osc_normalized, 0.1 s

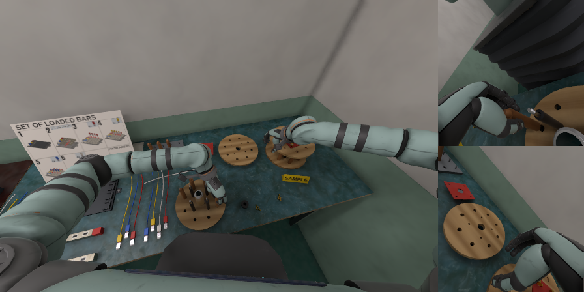R 509 -199 172, 0 0 -100, 94 34 0, 42, tips 13 12 105, 20 66 105, 6 67 106. L 290 24 103, 0 0 -100, 65 76 0, 11, tips 13 -28 104, 20 -51 105, 5 -52 105. Base. Head 3 49. Camera 80 3 663, 65 3 -76, 5 -100 0

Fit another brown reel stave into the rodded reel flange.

[0.000, 0.000, 0.000, 0.000, 0.000, 0.000, -0.06, 0.000, 0.000, 0.000, 0.000, 0.000, 0.000, 0.000, 0.000, 0.000, 0.000, 0.004, -0.015, 0.014, 0.002, 0.000, 1.00, 0.000, 0.000, 0.000, 0.000, 0.000, 0.000, 0.000, 0.000, 0.000, 0.000, 0.000, 0.000, 0.000, 0.000]
